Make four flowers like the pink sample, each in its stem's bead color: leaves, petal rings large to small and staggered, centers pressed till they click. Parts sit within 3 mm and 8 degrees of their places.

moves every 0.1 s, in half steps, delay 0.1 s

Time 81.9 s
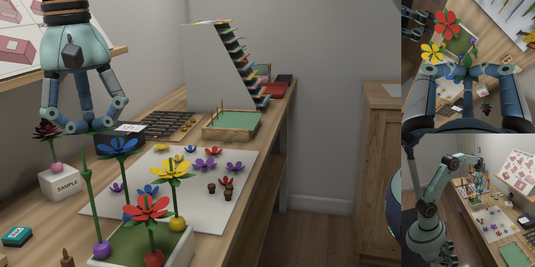C521 R458545374503600498402503521009t500487632i510505631m489506632e540463389

R491504476516500501500
R488508470521500502500
R489508472521500502500i498499499
R493508481514500502500
R498508490507500501500
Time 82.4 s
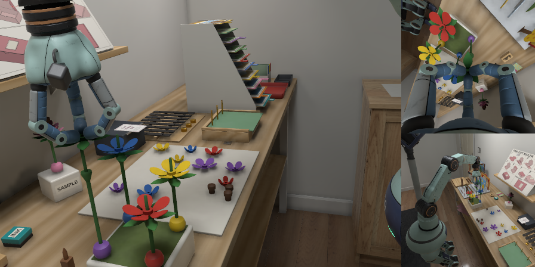C521 R456546369502599511402500521009t500487632i510505632m489506632e537467383

R499508498
R498510501
R500514500
R500520500m502498499
R500526500
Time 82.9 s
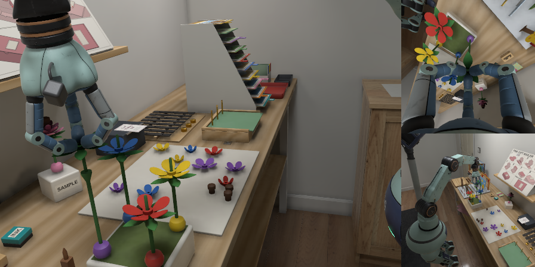C521 R455550368502599515402499521009t500487632i510505632m489506632e536468381

R500532500t500502499i498499498
R500532500i499499499m502499499
R500528500t500501500
R500516500
hold
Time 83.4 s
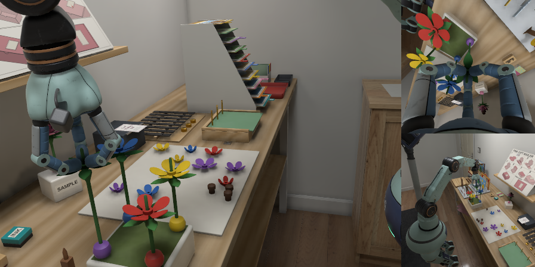C521 R455557368502599514402499521009t500487632i510505632m489506632e534470381

Rt500501499
Ri499500499
Rm501499499
Rt500501500i499500500
Rt500499500i501500500m499501500
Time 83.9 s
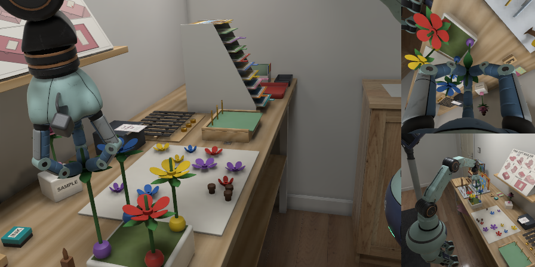C521 R455558368502599514402499521009t500487632i510505631m489506632e534470381

Rt500496500i503502500m497502500
Rt500494500i505503500m495503500
Rt500496500m496502500
Ri504502501
hold
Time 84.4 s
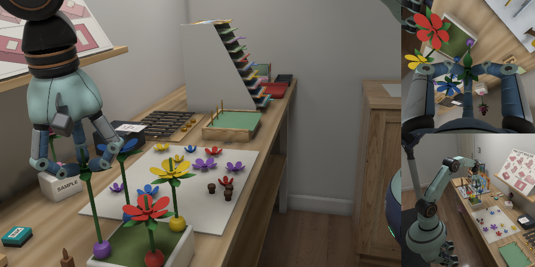C521 R455557368502599514402499521018t500482632i514508632m485508632e534470381

hold
hold
R500498500
R500488500
R500476500
R500458500
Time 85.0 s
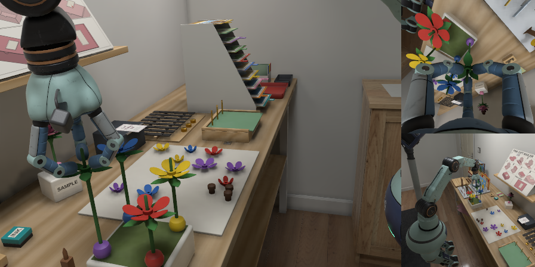C521 R455556368502599514402499521020t500482632i516509632m484509632e535470381

R503446507t500494500i505503500m495503500
R513448534500496500500t500485503i515509505m485509505
R525458563499492498500t500483506i515509506
R533474586498486496500m489507504
R538490597497480495500
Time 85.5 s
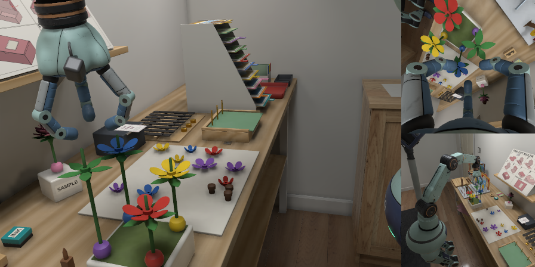C521 R460543380502599514401500515053t500465637i530517638m470517637e542461388

R539508599497476493500
R538520597497472493500
R537532595497470493500
R536538591498470492500
R534546588498470492500
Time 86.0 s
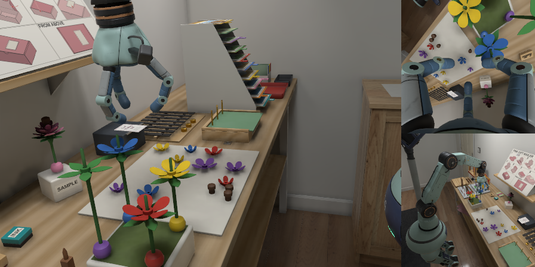C521 R471549407505599511401506489057t500464638i531518638m469518637e549455399

R533550586498468492500
R532554584498466492500
R532558582500466491500
R531560581500468491500
R531562581500468491500
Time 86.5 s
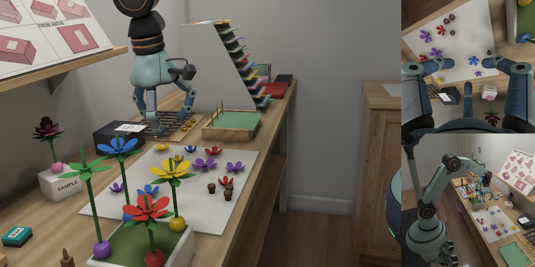C521 R480565430509599510410512459057t500464638i531518638m469518637e547457409

R532564578500468491500
R530566579501468493500
R529566577503470492500
R530568574503472492500
R530570574503474492500
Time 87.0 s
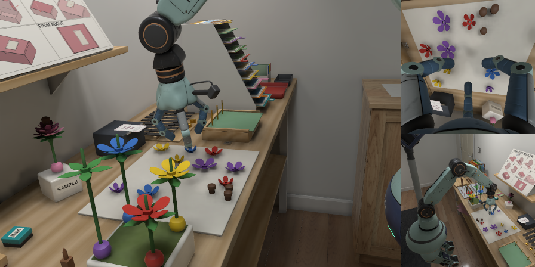C521 R488583451513598514427519434057t500464638i531518638m469518637e542465419

R530570574502476495500
R527566569503482497500
R525560563503488497500
R518546549502494499500
R512530532
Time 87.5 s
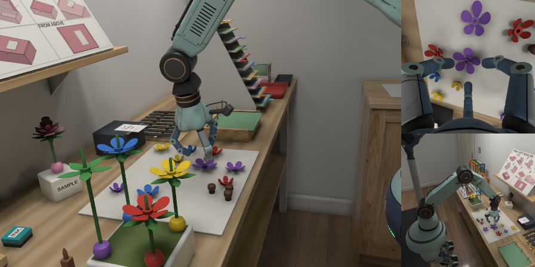C521 R495600469514598517438522424057t500464638i531518638m469518637e538475430

R507512515
R502502504
hold
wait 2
R503514501500498500500
R505526502500496500500
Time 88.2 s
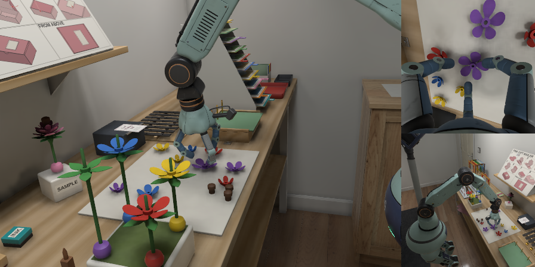C521 R496602471514598517438522425057t500464638i531518638m469518637e538476431

R504528500
R502522499t500502498i496498494m505497495
R500512500t500505494
R500504500i496498495
R500502500
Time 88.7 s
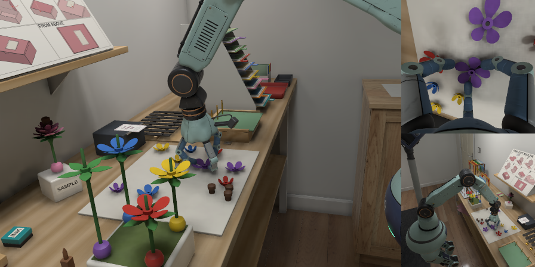C521 R497607471514598517439522424048t500468634i528516633m473516633e537479432

R500502500
R500502500t500500501
R500502500t500498503i497499499m503498499
R500502500i497498499
R500500500t500500501
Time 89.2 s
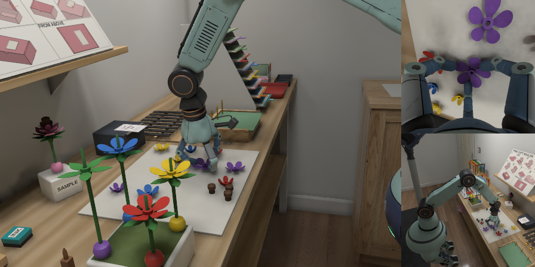C521 R497608471514598517439522424047t500467634i527516632m473515633e536479432

R500492500m503499499
R500480500
R500464500
R500454500
R500456500
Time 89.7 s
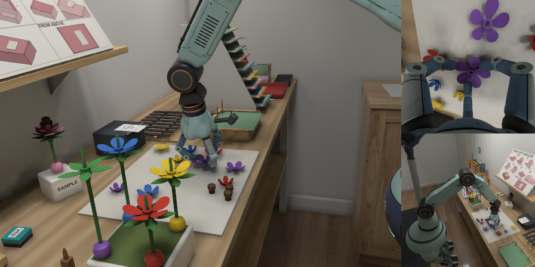C521 R497603471514598517439522424047t500468635i527515632m473515633e538477432

R501464502
R501480502
R500494500
hold
hold
R490488478
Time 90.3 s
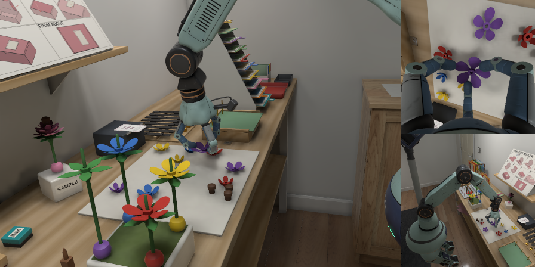C521 R497596471514598517439522424047t500468635i527515632m473515633e541472430

R479474455
R469460433500502500500
R465450419500506500500
R463442416500506500500
R464440418498506501500
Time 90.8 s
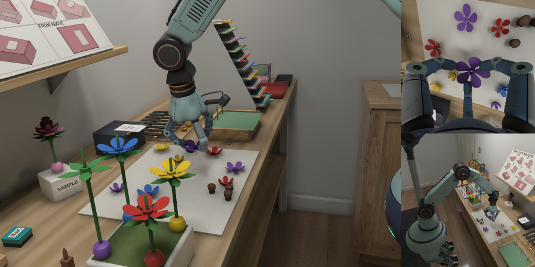C521 R490586455514597518437522425047t500468635i527515632m473515633e541466419

R462438418498508501500
R462438418498508501500
R463440420498508501500
R463438420498510501500
R465440419498510501500
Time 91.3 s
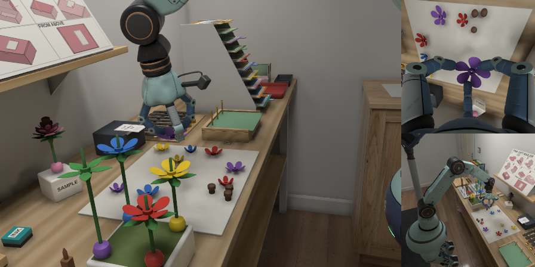C521 R480569433514598516432521430047t500468635i527515632m473515633e543461408

R465440419498508501500
R463442420498508501500
R462444418498510501500
R460446415498510501500
R461450412498508501500
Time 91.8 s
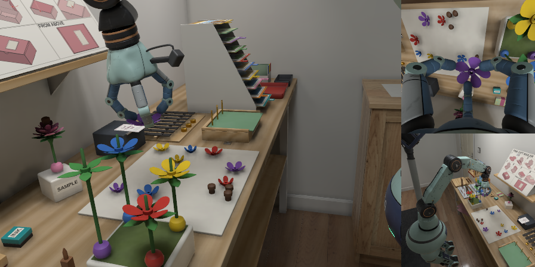C521 R471554413515598514427520435047t500468635i527515632m473515633e542461401

R461458410498508501500
R460462408498508501500
R457472407498506501500
R456482406499506503500
R459498407499506503500
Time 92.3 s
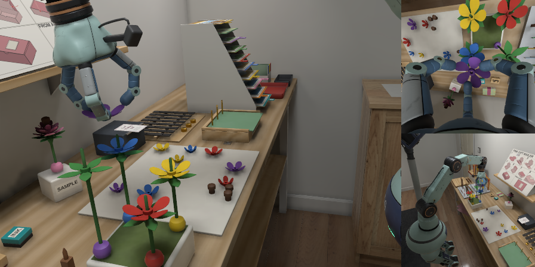C521 R458542385515598512422519441047t500468635i527515632m473515633e533471388

R461508412
R471512436
R481512458
R492506482
hold
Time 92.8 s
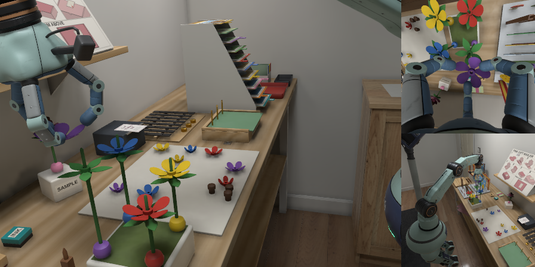C521 R450544367515598512420519443047t500468635i527515632m473515633e526483380

R500500500
hold
hold
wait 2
R513504505
R527508510
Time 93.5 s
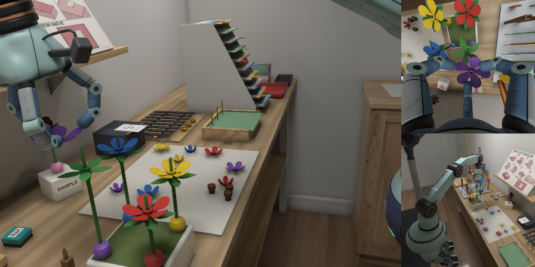C521 R451544367514598512420518443047t500468635i527515632m473515633e526483380

R531506510
R526508508
R514510507
R503510503
R500512500
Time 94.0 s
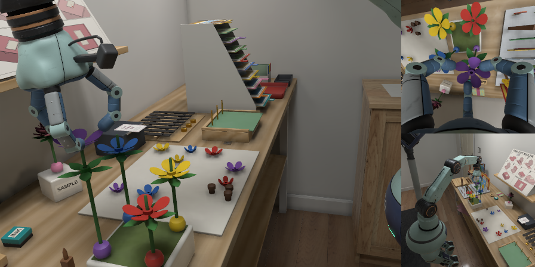C521 R457547370514598512420518443047t500468635i527515632m473515633e532474382

R500514500
R500520500
R500528500
R500530500
R500526500
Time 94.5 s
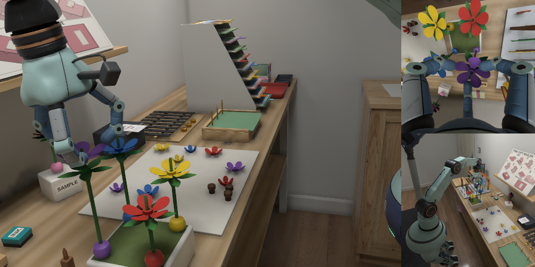C521 R457553369514598512420519443047t500468635i527515632m473515633e531475382

R500516500
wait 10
R500500500
R500498500i499500501m501500501
R500496500t500498502i503503504m497502504
R500494500t500496504i505504506m495504506
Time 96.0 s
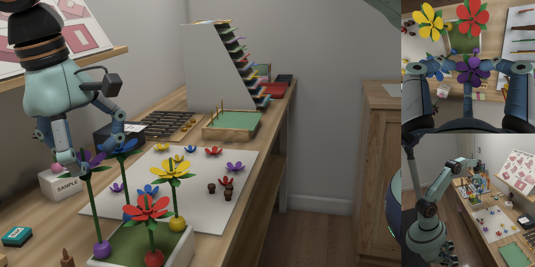C521 R457555369514598512420518443048t500467635i528515634m473515634e531475382

R500490500
R500484500
R500472500
R500464500
R500466500
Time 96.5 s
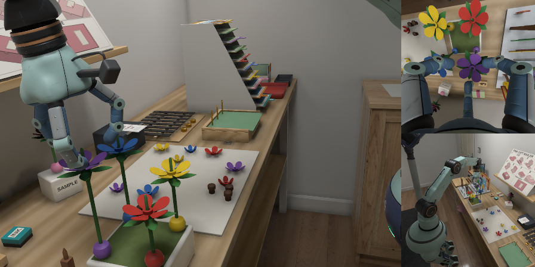C521 R457549369514598512420518443057t500464639i532518639m468518639e531474382

R502476499t500499500
R500486500
hold
hold
hold
Rt500498501i502501501m498501501
